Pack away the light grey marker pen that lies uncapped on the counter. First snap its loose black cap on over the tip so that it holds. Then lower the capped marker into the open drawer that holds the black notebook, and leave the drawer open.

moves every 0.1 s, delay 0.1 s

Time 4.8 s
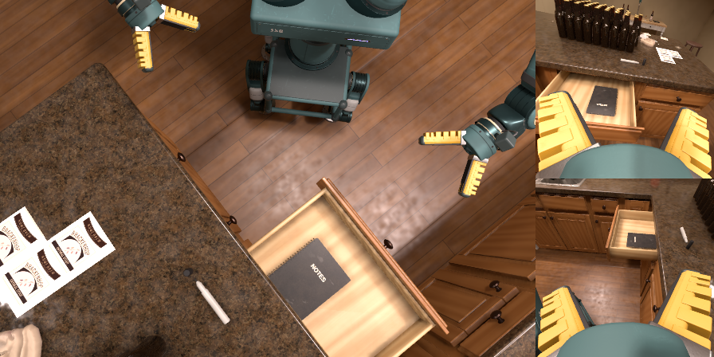C584 R457704335560547435434484427087e472630419 L587709277423527443440498580087e623639368

hold
R500501496500501500500 L494502498
R499503489501502500496 L485504494500499500494
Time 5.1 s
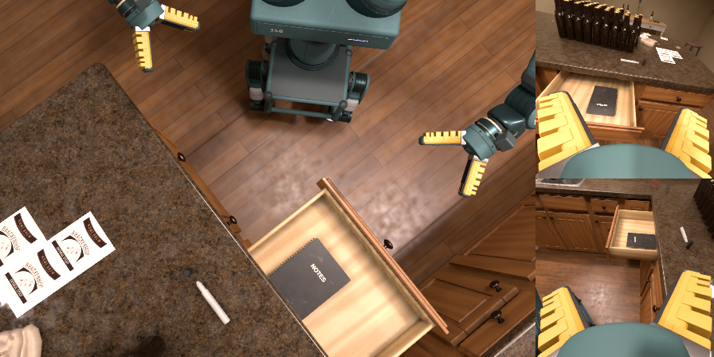C584 R457704335560547435434484427087e472630419 L587709277423526442440498580087e623639368

R498505482502503500500 L472507489500498499500
R498507479503503500496 L461510485501497499495
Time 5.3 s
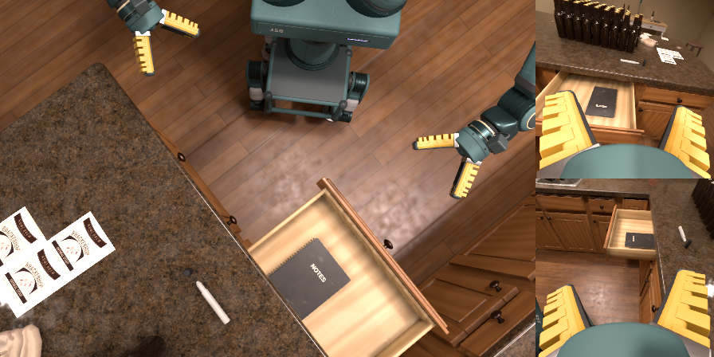C584 R457704332559548435432485428084e471630418 L583710276423527442439498579082e623639366

R497508476503504500500 L457512483501497499500
R498508471503506501496 L455512482500497499495
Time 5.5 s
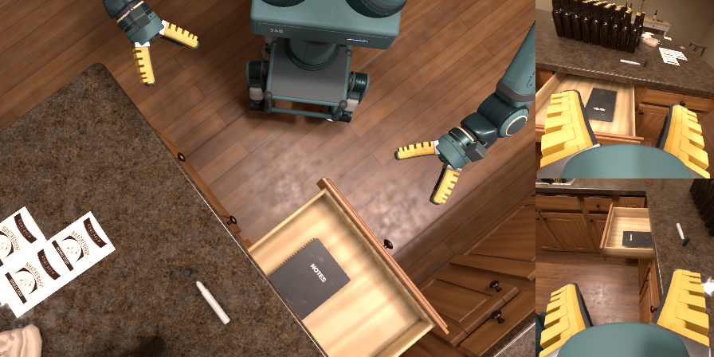C584 R457706327557549434431486429080e468631415 L574713272425528440438498578078e621640363

R497509468503506501500 L454512482500497499500
R497510468503506500496 L454512483501497499495
